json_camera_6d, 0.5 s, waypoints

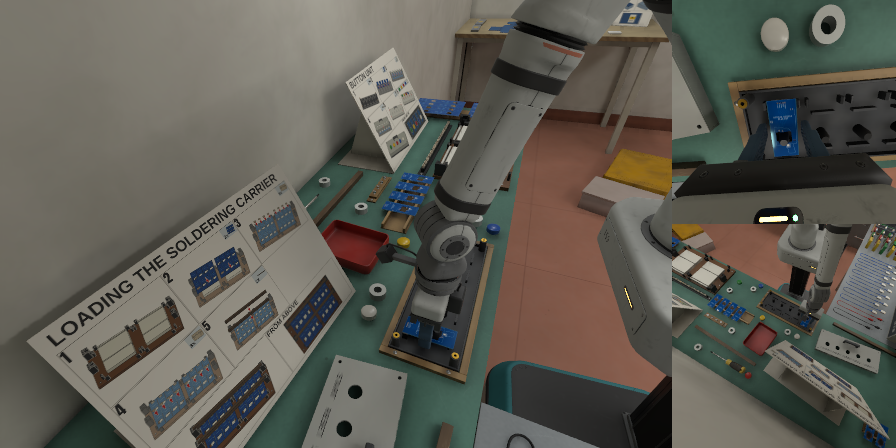R 165 185 640, 6 79 61, 43 -57 70, 47. Base. Camera 1370, -6 -79 -61
{"arm": {"position": [0.165, 0.185, 0.640], "rotation": [-0.899, -0.222, 0.377, 0.433, -0.573, 0.696], "gripper": 0.047}, "base": [0.000, 0.000, 0.000]}

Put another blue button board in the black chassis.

{"arm": {"position": [0.164, 0.177, 0.634], "rotation": [-0.896, -0.226, 0.381, 0.439, -0.570, 0.694], "gripper": 0.044}, "base": [0.000, 0.000, 0.000]}
